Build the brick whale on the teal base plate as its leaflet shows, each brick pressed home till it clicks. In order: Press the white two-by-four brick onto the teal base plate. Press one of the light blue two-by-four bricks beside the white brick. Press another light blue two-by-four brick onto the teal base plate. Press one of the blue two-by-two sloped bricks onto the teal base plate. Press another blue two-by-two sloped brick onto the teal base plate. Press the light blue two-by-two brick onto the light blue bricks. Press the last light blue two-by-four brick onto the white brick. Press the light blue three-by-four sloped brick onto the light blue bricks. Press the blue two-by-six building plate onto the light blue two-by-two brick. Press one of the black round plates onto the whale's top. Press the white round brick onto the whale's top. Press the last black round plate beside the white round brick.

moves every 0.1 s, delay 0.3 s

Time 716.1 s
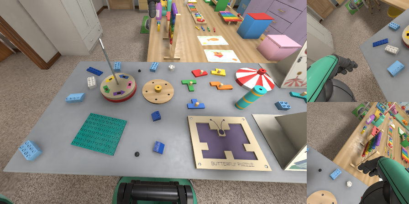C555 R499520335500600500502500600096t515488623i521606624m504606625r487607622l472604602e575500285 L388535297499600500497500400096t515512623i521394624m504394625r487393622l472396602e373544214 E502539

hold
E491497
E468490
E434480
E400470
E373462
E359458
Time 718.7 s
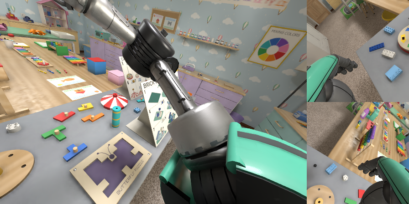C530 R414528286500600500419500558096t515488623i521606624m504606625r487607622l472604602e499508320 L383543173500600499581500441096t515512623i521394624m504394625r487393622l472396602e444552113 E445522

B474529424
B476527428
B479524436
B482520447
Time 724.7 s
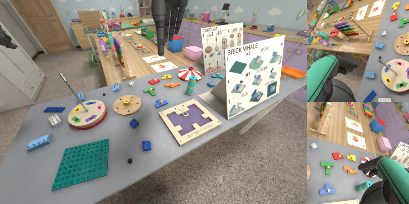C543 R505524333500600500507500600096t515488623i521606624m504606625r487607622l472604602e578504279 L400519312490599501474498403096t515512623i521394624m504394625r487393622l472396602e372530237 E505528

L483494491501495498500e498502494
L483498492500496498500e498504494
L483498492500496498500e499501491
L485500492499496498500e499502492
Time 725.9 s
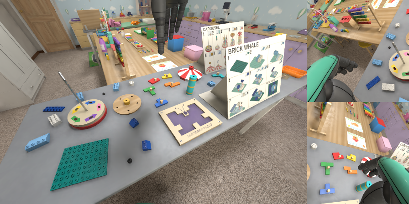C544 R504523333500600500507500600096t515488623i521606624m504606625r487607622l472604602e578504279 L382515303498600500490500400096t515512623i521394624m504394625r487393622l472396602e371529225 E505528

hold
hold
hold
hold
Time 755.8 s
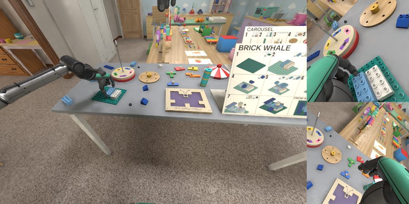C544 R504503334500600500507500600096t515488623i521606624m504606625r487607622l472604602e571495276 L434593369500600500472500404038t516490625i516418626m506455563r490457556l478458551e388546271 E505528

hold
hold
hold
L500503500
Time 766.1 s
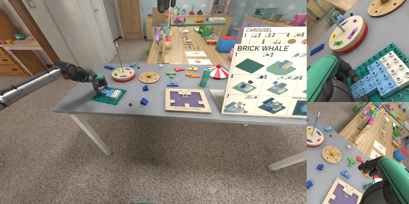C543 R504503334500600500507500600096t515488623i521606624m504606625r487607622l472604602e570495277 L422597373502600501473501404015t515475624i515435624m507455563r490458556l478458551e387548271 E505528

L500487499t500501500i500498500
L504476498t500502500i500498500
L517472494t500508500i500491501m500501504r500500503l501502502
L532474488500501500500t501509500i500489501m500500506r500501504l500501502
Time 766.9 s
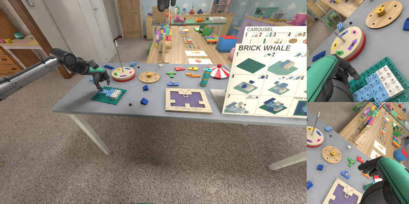C544 R504503333500600500507500600096t515488623i521606624m504606625r487607622l472604602e571495276 L432585369502600499472500404030t515485624i515423625m507456567r490458559l478459553e387545270 E505528

L556500480500503500500m500500502r500500502l501501504
L556501480r500500502l500500502
L553501482500503500500l500500502
L548502484500503501500m500500501r500500501
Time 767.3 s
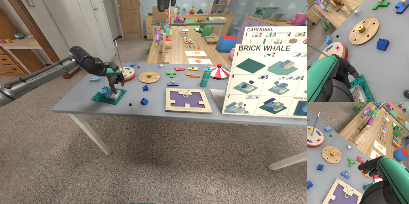C544 R504503334500600500507500600096t515488623i521606624m504606625r487607622l472604602e571495276 L455584361501600500468500405034t515487624i515420625m506457573r490460564l479461557e390545274 E505528

L539505487500503501500
L532508489500502500500
L520513493e509503506
L510514496
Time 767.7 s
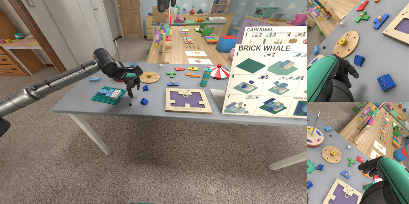C544 R504503334500600500507500600096t515488623i521606624m504606625r487607622l472604602e571495276 L476585355500600500465500406034t515487624i515420625m506457574r490460566l478461559e398547281 E505528

L503509499
hold
hold
hold
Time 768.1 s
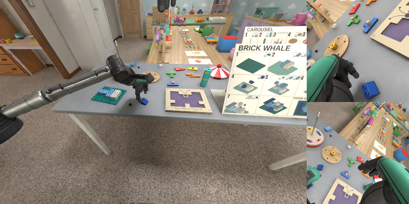C544 R504503334500600500507500600096t515488623i521606624m504606625r487607622l472604602e571495276 L483590352500600500463500407034t515487624i515420625m506457574r490460566l478461560e402549284 E505528

L500505501500501500500t500498500i500501500
L501511502t500490500i501509500m500500499r500500499l501499499
L501514501t500497500i500502500m500499500r501500500l501500500
L500513500t500493500i500507500m500500499r500500499
L500510500t500501500i500498500m500500501r500500501
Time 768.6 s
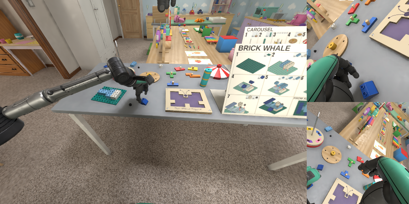C544 R504503334500600500507500600096t515488623i521606624m504606625r487607622l472604602e571495276 L483591353500600500463500407033t515487624i515421625m506457574r490460566l478461560e402549284 E505528

L500508500i500499500
hold
hold
hold
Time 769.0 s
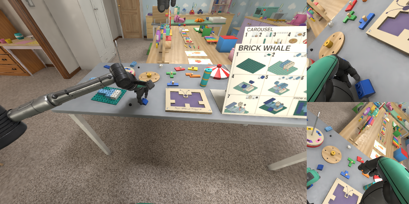C544 R504503334500600500507500600096t515488623i521606624m504606625r487607622l472604602e571495276 L483596353500600500462500407025t515481624i515425625m506457574r490460566l479461559e403552283 E505528

Lt500498500i500502500
Lt500496500i500505500
hold
Lt500496500i500504500
Lt500497500i500504500
Lt500497500i500504500
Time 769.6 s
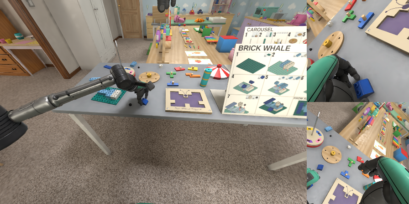C544 R504503334500600500507500600096t515488623i521606624m504606625r487607622l472604602e571495276 L483597353500600500463500407023t515480624i515427625m506456575r490460566l479461560e403552283 E505528

Lt500497500i500504500
Lt500497500i500505500
Lt500501500i499500500
Lt500490498i501511497m500500498r500500498l500499499
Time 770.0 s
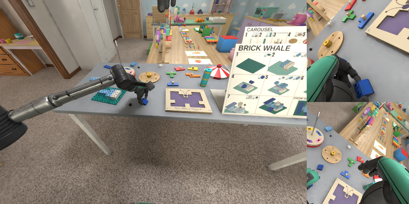C544 R504503334500600500507500600096t515488623i521606624m504606625r487607622l472604602e571495276 L483597353500600500463500407018t515476624i516431625m506456575r490460566l479461560e403552283 E505528

Lt502477493i503522492m500500497r500500497l500500498
Lt503468489i505530488m500500497l501500497
L500498500m500500497r500500497l501500497
L498489502t503469489i505530488m500500497r500500497
L496479505500499500500m500500497r500500497l500500497
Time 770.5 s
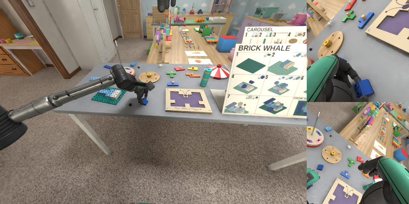C544 R504503334500600500507500600096t515488623i521606624m504606625r487607622l472604602e571495276 L483597353500600500463500407015t515475624i515434625m506456573r490460565l479461559e403552283 E505528

L489478516500493500500m500500497r500500497
L483483526500486500500
L478490533500476500500t506469488m500500497r500499497l500499498
L477494535500468500500e516494512
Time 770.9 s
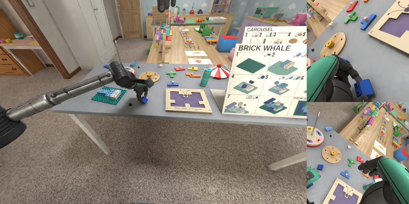C544 R504503334500600500507500600096t515488623i521606624m504606625r487607622l472604602e571495276 L482593354500600500463500407014t514474624i519434625m506456569r490460561l479461555e403551283 E505528

L476497535501463501500t508469488m500500497r500499498l500499498e521494514
L476499535501463501500e526495515
L475499534501463500500t508470489i500530487m500499498r499499498l500499499e529495514
L472499532501463500500
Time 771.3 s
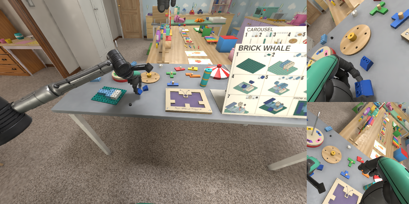C544 R504503334500600500507500600096t515488623i521606624m504606625r487607622l472604602e571495276 L474588366501600499493499400013t513473624i520434625m506456566r490459558l479460553e407548287 E505528

L468499527501463501500
L464500520500463501500t507469488m500499499r500498499l500499500
L462499509500462501500
L461499498501463501500
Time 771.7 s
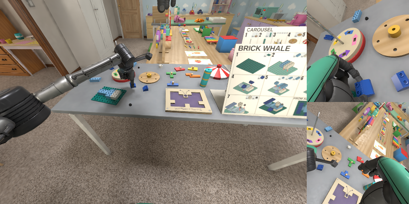C544 R504503334500600500507500600096t515488623i521606624m504606625r487607622l472604602e571495276 L463588380501600500544499410014t515474624i519434625m506455564r490458556l478459551e418546293 E505528

L463501491501466501500
L468505489500470500500
L478509492500480500500t502469488i503529487
L488512495500491501500e498502500
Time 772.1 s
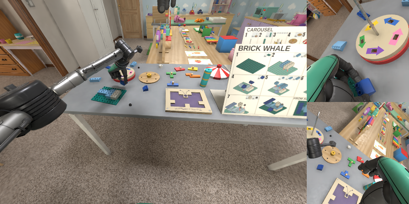C544 R504503334500600500507500600096t515488623i521606624m504606625r487607622l472604602e571495276 L448588384500600500583499444015t519474624i518434625m506454563r490457556l478458551e427545296 E505528

L495508498500497501500
L499502499t500469488i505528488
hold
hold
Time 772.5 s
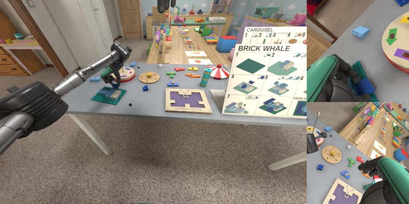C544 R504503334500600500507500600096t515488623i521606624m504606625r487607622l472604602e571495276 L438592381500600500596500471015t520474624i515434625m506454563r490457556l478458551e427546295 E505528

L499501497497506500500i500530487
L498502494495511501500
L498503494
L499504495499503500500t507470488
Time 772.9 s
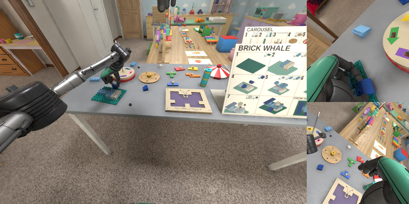C544 R504503334500600500507500600096t515488623i521606624m504606625r487607622l472604602e571495276 L438592380500600500596500472014t516474624i522434625m506454563r490457556l478458551e427546296 E505528

L500504497
L500504499
L501504500
L500504500
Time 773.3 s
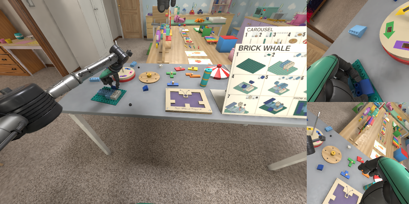C544 R504503334500600500507500600096t515488623i521606624m504606625r487607622l472604602e571495276 L438593378499600496593499463015t516474624i518434625m506454563r490457556l478458551e423547294 E505528

hold
L500502500
hold
hold
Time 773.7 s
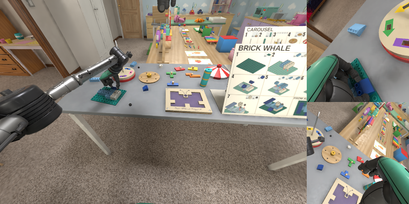C544 R504503334500600500507500600096t515488623i521606624m504606625r487607622l472604602e571495276 L438595378499600496593499463015t519474624i517434625m506454563r490457556l478458551e423547294 E505528

L500501498500498500500t502469489i503529488
L500501497501496500500
L500501497
L500501498500498500500
hold
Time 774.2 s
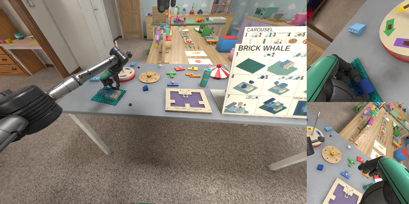C544 R504503334500600500507500600096t515488623i521606624m504606625r487607622l472604602e571495276 L438595378499600496593499464015t519474624i516434625m506454563r490457556l478458551e423548294 E505528

L500502500
Lt501469488
hold
hold
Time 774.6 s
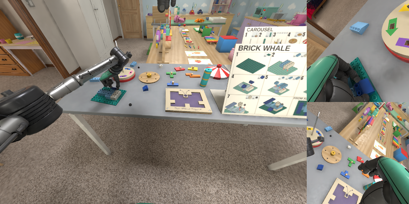C544 R504503334500600500507500600096t515488623i521606624m504606625r487607622l472604602e571495276 L438595377499600497594500466015t518474624i515434625m506454563r490457556l478458551e423548294 E505528

L500504500
L500508500
L499511499
L499512499
L499511499
L499511499
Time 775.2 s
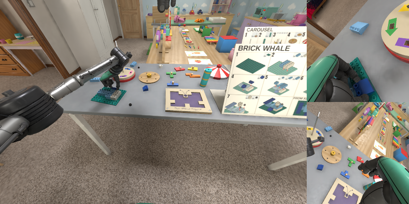C544 R504503334500600500507500600096t515488623i521606624m504606625r487607622l472604602e571495277 L438596378499600497594500467015t517474624i515434625m506454563r490457556l478458551e423548294 E505528

L499512500
hold
L499513499
hold
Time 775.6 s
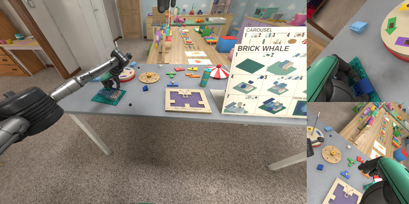C543 R504503334500600500507500600096t515488623i521606624m504606625r487607622l472604602e570495277 L438596378499600498594500466014t517473624i515434625m506454563r490457556l478458551e423549295 E505528

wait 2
L500502501499500500500t500485496i502516496
L500502500t500501500i500501500
L500501500i500499500
L500498499t500501500i500499500
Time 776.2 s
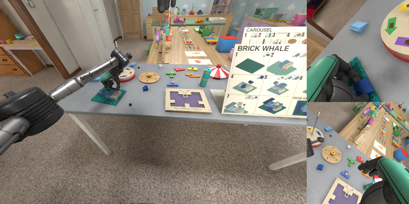C543 R504503334500600500507500600096t515488623i521606624m504606625r487607622l472604602e570495277 L438596378499600498594500466014t517473624i515433625m506454563r490457556l478458551e423549295 E505528

L501488499t500501500i500498500
L503478500500501500500t500502500i500498500
L515472501500505500500t499509500i500491500m500501504r500502504l501502502
L529474502500511500500t499511500i501490500m500502507r500501503l500501503
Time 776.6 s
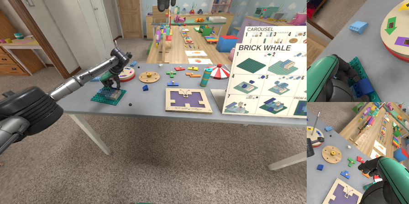C544 R504503333500600500507500600096t515488623i521606624m504606625r487607622l472604602e571495276 L438596377499600497594499466018t517476624i515431625m506454563r490457556l478458551e423548294 E505528

L543482503500520500500i500492500m500502507r500502507l501502506
L551490504501528500500t499504500i500496500m500501507r500500504e507496502
L554497504501532500500r500500504l500500503e506498502
L554499504501533499500m500500503r500500502l500500502e507500502
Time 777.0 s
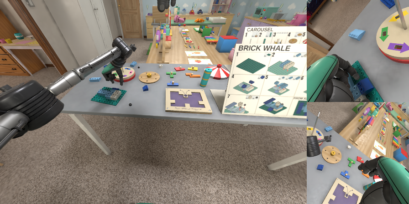C544 R504503333500600500507500600096t515488623i521606624m504606625r487607622l472604602e571495276 L446585378499600497590499457030t516484624i515422625m506456568r490458559l478460553e425545295 E505528

L550502503501533499500r500500502l500500502e506503501
L545503503501533499500m500500501e503503500
L537506502501530499500r500501501
L530509502501526498500r500501501
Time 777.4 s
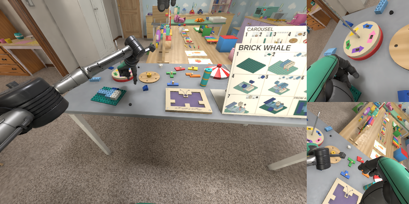C544 R504503333500600500507500600096t515488623i521606624m504606625r487607622l472604602e571495276 L468584380499600499562500422033t515487624i515420625m506457573r490459564l478460558e428544296 E505528

L518513502500517498500
L508514501500508499500r500501501
L502510500
hold
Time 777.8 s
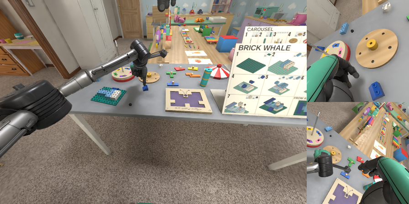C544 R504503333500600500507500600096t515488623i521606624m504606625r487607622l472604602e571495276 L482586381499600500527500404033t515487624i515420625m506457574r490459565l478460559e430545296 E505528

hold
hold
L500506500500501500500t499499500i500501500
L500512500t500491500i501509499m500500499r500500499
L499515500t500498500i500502500m500499500r500499500
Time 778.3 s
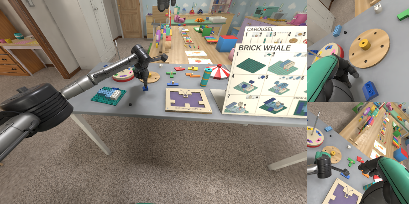C544 R504503333500600500507500600096t515488623i521606624m504606625r487607622l472604602e571495276 L483590382500600500523500403033t515487624i515420625m506457574r490460566l478460559e430547296 E505528

L500513500500500499500t501493499i501507499
L500511500t500501500i500498500m500500501r500500501
L500508500
L500504500
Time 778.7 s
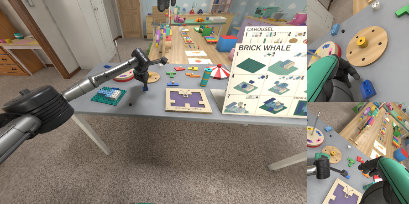C544 R504503333500600500507500600096t515488623i521606624m504606625r487607622l472604602e571495276 L483594382500600500522500403026t515482624i515425625m506457573r490460565l478460559e430549295 E505528

hold
L500500500
hold
Lt500497500i500502500
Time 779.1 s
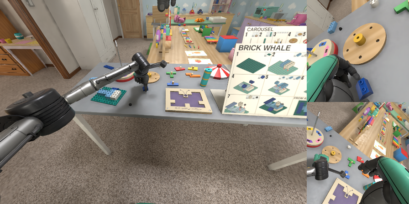C544 R504503333500600500507500600096t515488623i521606624m504606625r487607622l472604602e571495276 L483597382501600500522500403027t515482624i515424625m506457574r490460566l478460559e430551295 E505528

Lt500495500i500504500
hold
Lt500496500i500504500
Lt500497500i500504500
Lt500497500
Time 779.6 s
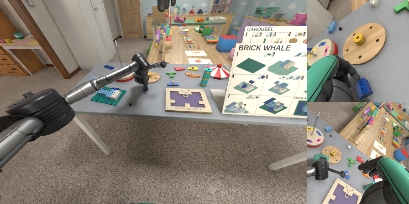C544 R504503333500600500507500600096t515488623i521606624m504606625r487607622l472604602e571495276 L483597382501600500522500403023t515479624i515426625m506457574r490460566l478460559e430551295 E505528

Lt500497500i500503500
Lt500497500i500503500
Lt499496500i499504500
Lt500495499i500504499r500500499
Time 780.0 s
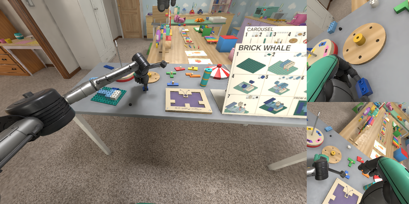C544 R504503333500600500507500600096t515488623i521606624m504606625r487607622l472604602e571495276 L483597382501600500522500403017t515476624i516430625m506457574r490460566l478460559e430551295 E505528

Lt501483495i502516495m500500497r500500497l501500498
Lt503472490i504527490
L500498500t503470489i504529489m500500497r500500497l501500497
L500488499t503470488i505530488m500500497r500500497
L500476499m500500497r500500497l500500498
L497465498500499500500m500500497r500500497l500500498e497483502
L494459496500498500500t503471489i501531488m500500497r500500497l500500498e495481502
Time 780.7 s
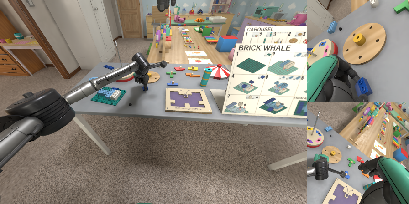C544 R504503333500600500507500600096t515488623i521606624m504606625r487607622l472604602e571495276 L483597382501600500522500403013t515472624i515432625m506457572r490460564l479460557e430551295 E505528

L487459492500493500500t506472489i499531487m500500497l500499498e491482501
L478466488500487501500t508472489m500500497r500499497l500499498
L470477484500483500500
L465485481499481500500t508471489m500499497l500499498
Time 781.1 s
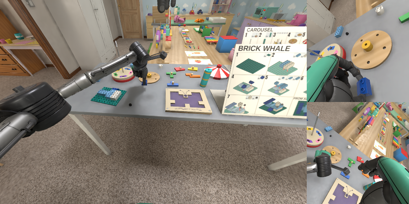C544 R504503334500600500507500600096t515488623i521606624m504606625r487607622l472604602e571495276 L482585381501600500524500403012t512471623i522432625m506457568r490460560l479460554e428546296 E505528

L461493479499481500500
L460498479499481501500t504470488i505530488r499499499
L460501479499481501500
L461500479499480500500t500470488r500499499e477500489
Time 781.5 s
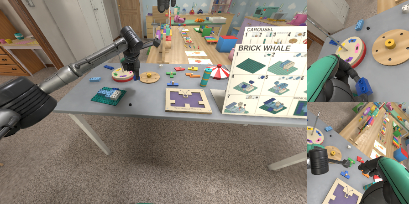C544 R504503334500600500507500600096t515488623i521606624m504606625r487607622l472604602e571495276 L471574375501600501544500410013t517472624i515432625m506456565r490459557l478459552e421542294 E505528

L461501479499480500500e477499488
L460502479499480500500r500498499
L460505479499481500500
L462509480499481500500
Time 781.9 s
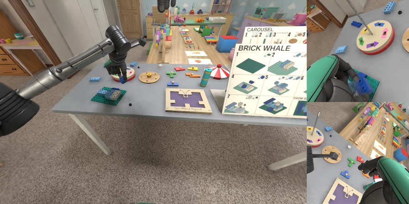C544 R504503334500600500507500600096t515488623i521606624m504606625r487607622l472604602e571495276 L455573367500600501566500425013t519472624i515433625m506455563r490459556l478458551e411543290 E505528

L467518482499480501500
L473528485499480501500
L483533491499482500500
L492532496500485500500
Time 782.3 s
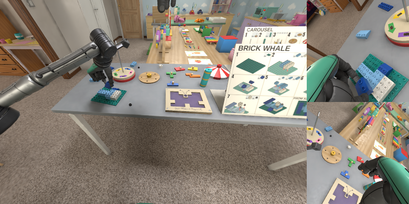C544 R504503334500600500507500600096t515488623i521606624m504606625r487607622l472604602e571495276 L439575358501600501584500446013t517472624i515432625m506455563r490457556l478458551e402544284 E505528

L498526499500490500500t500470489m500499500
L500520500500495500500e503504501
L500511500
hold
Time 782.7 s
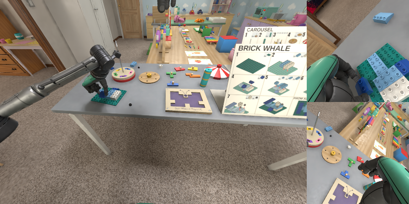C544 R504503334500600500507500600096t515488623i521606624m504606625r487607622l472604602e571495276 L432587354500600500595500469013t517472624i515432625m506455563r490457556l478458551e401550282 E505528

hold
hold
L501502502500501500500
L502504504500502500500
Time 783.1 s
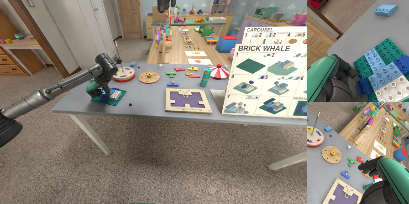C544 R504503334500600500507500600096t515488623i521606624m504606625r487607622l472604602e571495276 L432593354500600500596500473014t515473624i515433625m506455563r490457556l478458551e401551282 E505528

L502504504
L501502502
L500503500
L500504499
